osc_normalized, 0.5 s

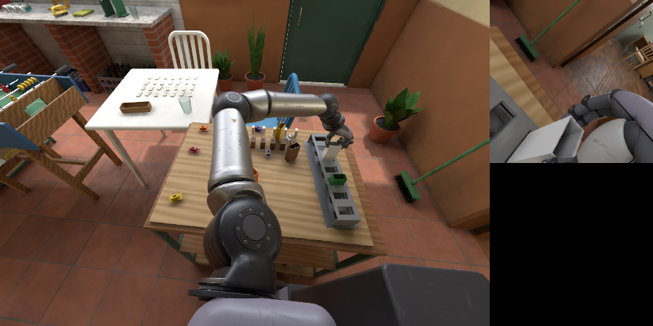R -238 -575 922, 0 2 -100, -100 -7 0, 38, tips 13 15 105, 20 65 105, 5 66 105, -8 36 46. Base. Head -85 52. Camera 55 -78 1418, 5 -61 -79, -100 -9 0

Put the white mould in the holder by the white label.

[-0.004, 0.001, -0.240, 0.000, 0.000, 0.000, 0.43, 0.000, 0.000, 0.000, 0.000, 0.000, 0.000, 0.000, 0.000, 0.000, 0.000, 0.000, 0.000, 0.000, 0.000, 0.000, 0.000, 0.000]
